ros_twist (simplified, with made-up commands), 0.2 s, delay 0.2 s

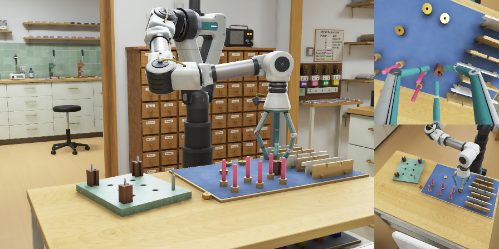R 572 -128 834, 0 0 -100, 37 93 0, 43, tips 0 -28 199, 24 14 200, -25 14 199. Base. Camera 1464 -1134 1145, -80 58 -16, 59 81 0

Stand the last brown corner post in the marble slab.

twist: {linear: {x: 0.000, y: 0.000, z: -0.057}, angular: {x: 0.00, y: 0.00, z: 0.00}}
gripper: {position: 0.043}
thumb: {thumb_x: 0.000, thumb_y: 0.000, thumb_z: 0.000}
index: {index_x: 0.000, index_y: 0.000, index_z: 0.000}
middle: {middle_x: 0.000, middle_y: 0.000, middle_z: 0.000}
cmd_vel: {linear: {x: 0.000, y: 0.000}, angular: {z: 0.00}}
